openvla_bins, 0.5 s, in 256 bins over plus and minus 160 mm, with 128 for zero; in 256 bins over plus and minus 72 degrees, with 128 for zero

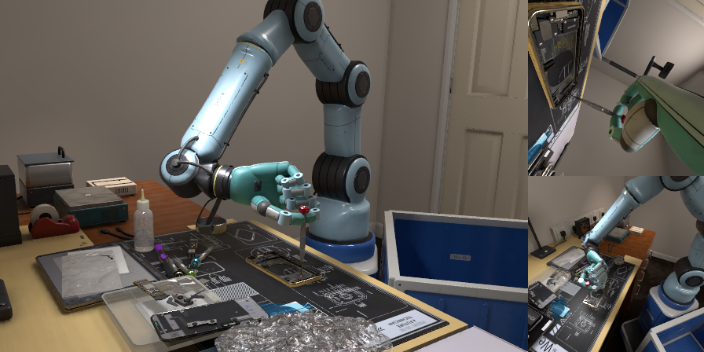R 76 73 839, 55 34 -76, 83 -14 54, 0, tips 21 45 127, 23 64 129, 8 53 75, -12 51 67, -26 49 61. Camera 361, 2 -98 -21

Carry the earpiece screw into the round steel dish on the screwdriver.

121 128 125 127 189 141 0 128 128 128 128 128 128 128 128 128 128 128 128 128 128 128
